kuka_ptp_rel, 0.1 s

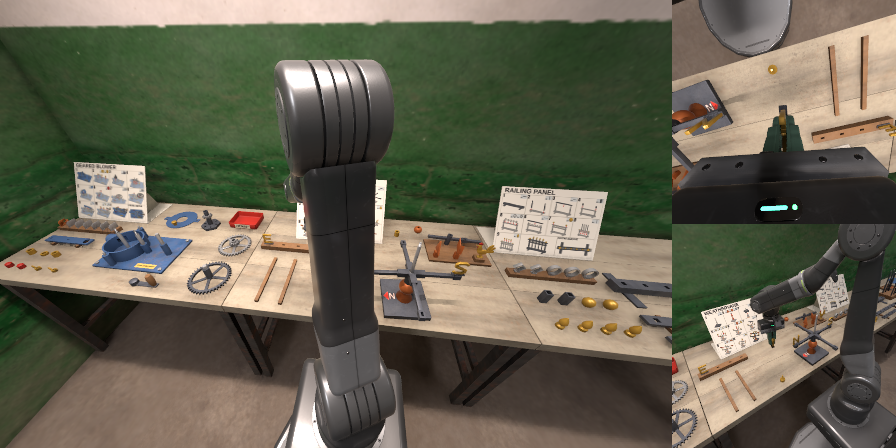R joints -26 21 99 0 59 36, 444 114 231, 0 0 -100, 17 99 0, 6. Torso joints 421. Base. Head 7 38. Camera -83 11 736, 79 10 -61, 12 -99 0

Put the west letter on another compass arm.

PTP_REL {A1 2.12, A2 -2.28, A3 2.20, A4 -0.11, A5 0.12, A6 -5.52}
GRIP(0.0)
